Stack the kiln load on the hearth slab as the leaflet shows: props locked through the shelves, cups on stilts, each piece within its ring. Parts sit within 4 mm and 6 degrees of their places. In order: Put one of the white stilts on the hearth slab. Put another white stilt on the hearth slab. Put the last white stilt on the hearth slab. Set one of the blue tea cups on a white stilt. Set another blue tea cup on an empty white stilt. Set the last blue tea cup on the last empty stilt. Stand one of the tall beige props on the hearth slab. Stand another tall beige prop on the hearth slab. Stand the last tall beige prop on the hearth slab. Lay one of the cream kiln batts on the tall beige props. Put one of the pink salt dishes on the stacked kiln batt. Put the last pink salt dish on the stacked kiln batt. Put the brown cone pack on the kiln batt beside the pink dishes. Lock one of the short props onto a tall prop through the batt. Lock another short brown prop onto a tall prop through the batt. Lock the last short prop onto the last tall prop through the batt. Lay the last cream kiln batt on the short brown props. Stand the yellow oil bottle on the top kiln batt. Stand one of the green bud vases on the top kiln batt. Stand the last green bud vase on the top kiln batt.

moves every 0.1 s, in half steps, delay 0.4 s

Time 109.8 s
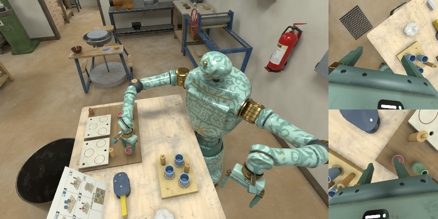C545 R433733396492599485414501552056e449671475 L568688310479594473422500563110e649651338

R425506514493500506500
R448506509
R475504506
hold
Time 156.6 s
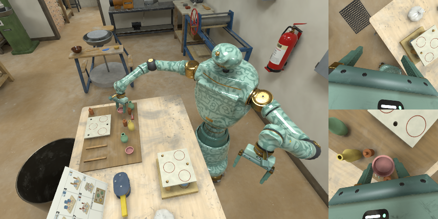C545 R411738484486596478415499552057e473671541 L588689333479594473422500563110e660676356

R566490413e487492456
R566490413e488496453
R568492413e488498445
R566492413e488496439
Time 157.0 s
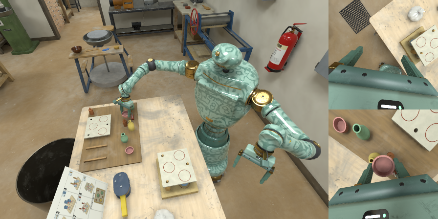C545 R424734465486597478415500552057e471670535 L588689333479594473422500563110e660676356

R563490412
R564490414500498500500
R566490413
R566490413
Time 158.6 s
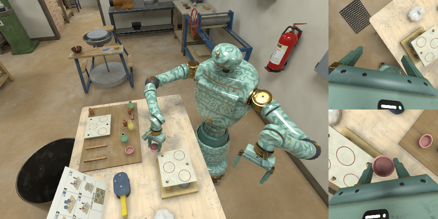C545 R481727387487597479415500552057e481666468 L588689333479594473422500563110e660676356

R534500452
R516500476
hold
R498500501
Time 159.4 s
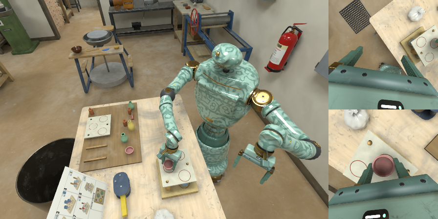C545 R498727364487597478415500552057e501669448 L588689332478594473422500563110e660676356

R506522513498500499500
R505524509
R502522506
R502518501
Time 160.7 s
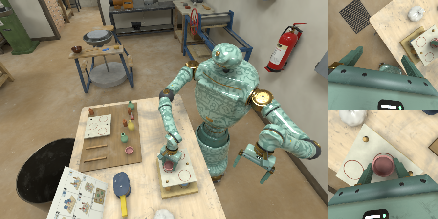C545 R499734365487596477414501552057e499673449 L588689333478594473422500563110e660676356

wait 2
R497470503
R486446510498502501500e481464512
R459450529497506503500
R429470548495508506504
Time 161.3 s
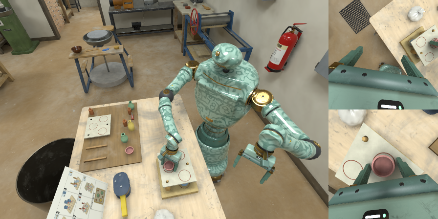C545 R499735365487596477414501552073e499673449 L588689333478594473422500563110e660676356

R413490557493510506500
R411502558493510506503
R415518557493508506500
R417534556493508506500
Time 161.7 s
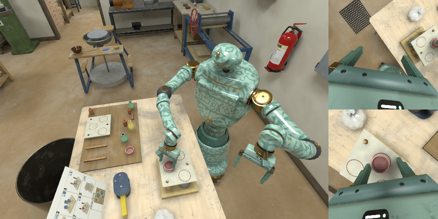C545 R493726369485596475416500554073e490667456 L588689333478594473422500563110e660676356

R419544556495510504500e465520558
R418546554493510504500e471520555
R422546553493508506500
R420546553493508506503
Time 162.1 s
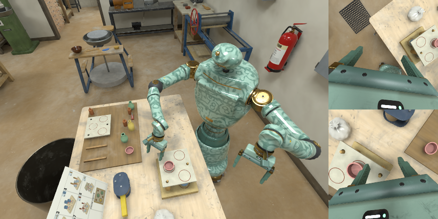C545 R473728382478593471420500560080e479669471 L588689333478594473422500563110e660676356

R420546553493510506500
R420546553493510506500
R420546553493510506500
R425542550493508506500
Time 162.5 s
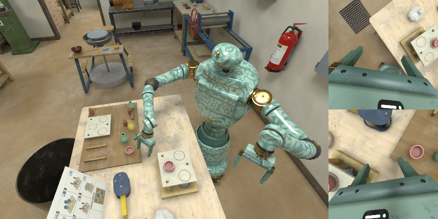C545 R458737392474591469423500564080e474673480 L588689333478594473422500563110e660675356

R439534541495506506500
R457524530495506504500
R477510515e497500509
R493502506
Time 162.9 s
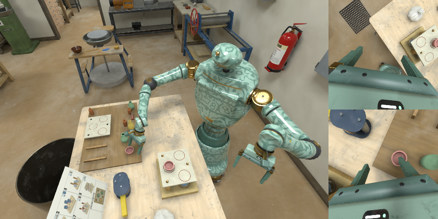C545 R440748404467589467428500570083e471679490 L588689333478594473422500563110e660675356

hold
hold
R501518498
R501538496
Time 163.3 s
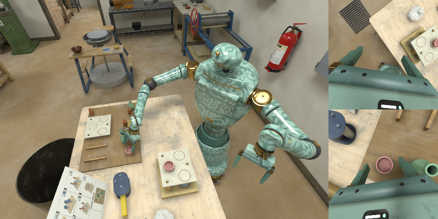C545 R430753411464587465431500572083e470682495 L588689333478594473422500563110e660676356

R501542498
R500532500
R501526502
R500520500
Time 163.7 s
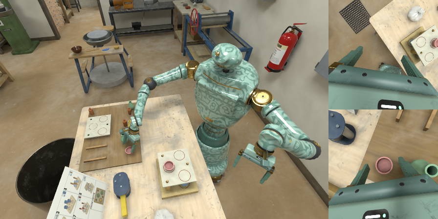C545 R430756410464587465431500572083e471684493 L588689333478594473422500563110e660676356

R500512500
hold
hold
R502498501501500502468
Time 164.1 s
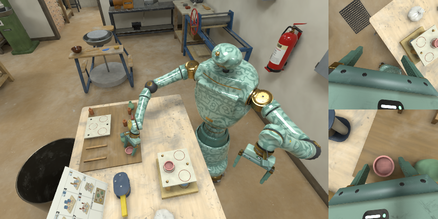C545 R430763410464587466431500572083e473688491 L588689333478594473422500563110e660676356

hold
R500500500500500500500
hold
hold
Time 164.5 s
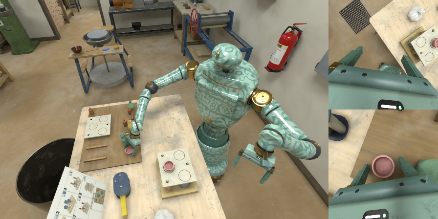C545 R430765410464587466431500572083e473688491 L588689333478594473422500563110e660676356

hold
R513474494500498500500
R526448484500494500500
R548434471500490500500
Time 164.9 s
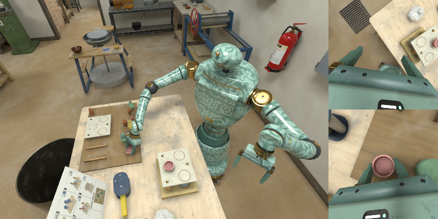C545 R430765410463586466431500572056e473688491 L588689333478594473422500563110e660676356

R567436459500486500500e495464491
R577438452500484500500
R577440452502484499500
R577440452502484499500
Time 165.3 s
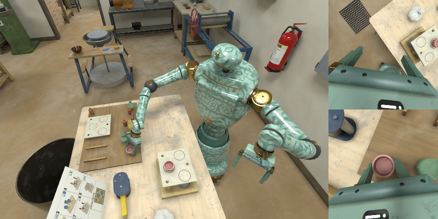C545 R436756406465586464428500569056e471684492 L588689333478594473422500563110e660676356

R579438449499484498500
R579440449499484498500
R579444451500482500500e513468459
R583448448500482500500
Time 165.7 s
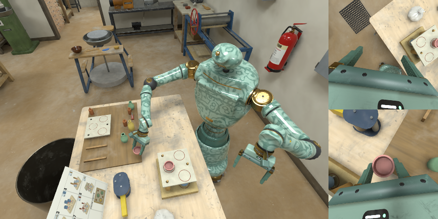C545 R450744397468586461421499562056e471679489 L588689333479594473422500563110e660676356

R584454447500482500500
R588460446500482500500
R590468444500482500500
R592478443500482500500
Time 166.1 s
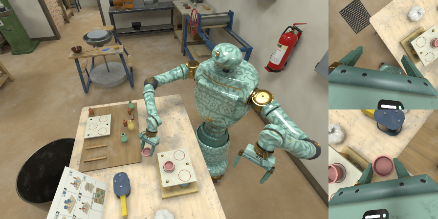C545 R470730384475587457413500550056e475671479 L588689333479594473422500563110e660675356

R592488443498480501500
R592494443498480501500
R593498443499480498500e553500440
R592504443499482498500
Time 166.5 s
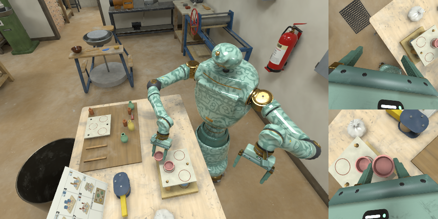C545 R489724372481587454407499537056e482668466 L588689333479594473422500563110e660675356

R586510447498482501500
R569516458498486501500
R548516471498490501500
R525508486
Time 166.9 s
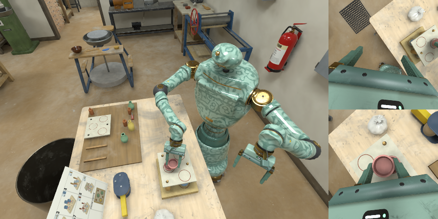C545 R509724359488587452403500523056e493669454 L588689333479594473422500563110e660675356

hold
hold
R498500501
hold
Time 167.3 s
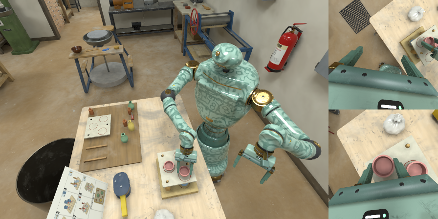C545 R521727352492587450401499515056e502672447 L588689333479594473422500563110e660675356

hold
R501516502501500498500
R501532502
R502534499
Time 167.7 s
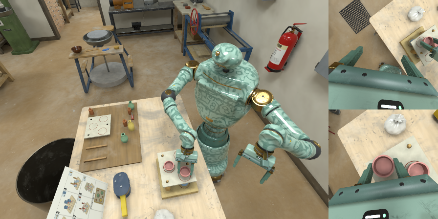C545 R521727352492586450401499515056e502672447 L588689333478594473422500563110e660675356

R502524501
R501512502
hold
hold
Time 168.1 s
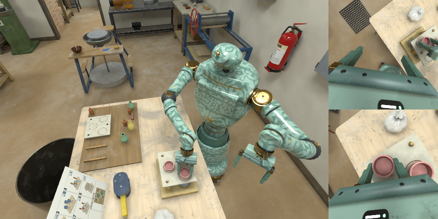C545 R521732352493587451401501515056e503675447 L588689333479594473422500563110e660676356

hold
R500502500499500498516
hold
hold
R501498502
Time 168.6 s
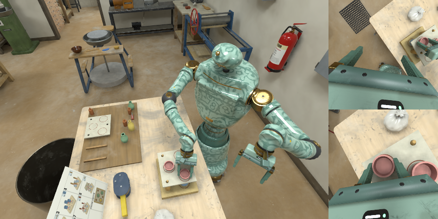C545 R521734352493587451401500515056e503676447 L588689333478594473422500563110e660675356

hold
hold
hold
R497470505
R492444515502500501500
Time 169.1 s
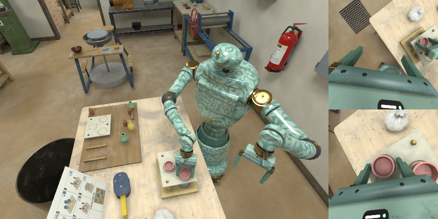C545 R521734352493587451401501515072e503677447 L588689333478594473422500563110e660675356

R471450544506498500500e455460530
R451470573508494500496
R439488587510494499500
R438500592511494501494
R440506593511494501495
